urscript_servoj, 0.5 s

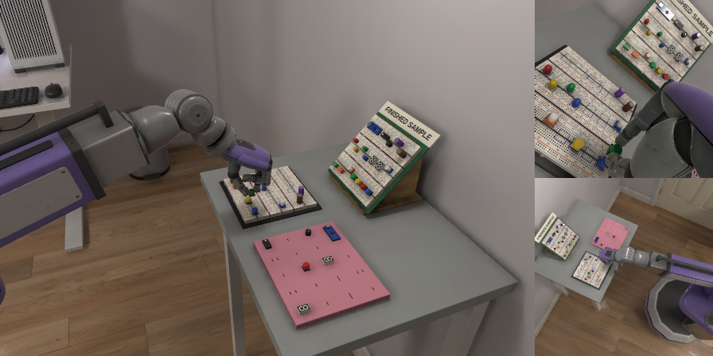R joints -32 100 62 -11 -64 17, 608 328 872, 1 -1 -100, 96 29 0, 0, tips 16 36 122, 16 60 122, 7 34 80, -8 30 71, -18 31 64. Torso joints 480. Camera 597 -387 1379, 5 83 -56, 100 -7 -1
servoj([-0.5568, 1.7436, 0.062, -0.1857, -1.1187, 0.2885])
rq_move(255)
set_thumb([0.016, 0.036, 0.122])
set_index([0.016, 0.060, 0.122])
set_middle([0.007, 0.034, 0.080])
set_ring([-0.008, 0.030, 0.071])
set_little([-0.018, 0.031, 0.064])
set_torso([0.480])

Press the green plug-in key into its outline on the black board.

servoj([-0.6410, 1.7181, 0.076, -0.2358, -1.1092, 0.3840])
rq_move(254)
set_thumb([0.016, 0.039, 0.120])
set_index([0.016, 0.058, 0.122])
set_middle([0.007, 0.034, 0.079])
set_ring([-0.008, 0.030, 0.070])
set_little([-0.017, 0.032, 0.065])
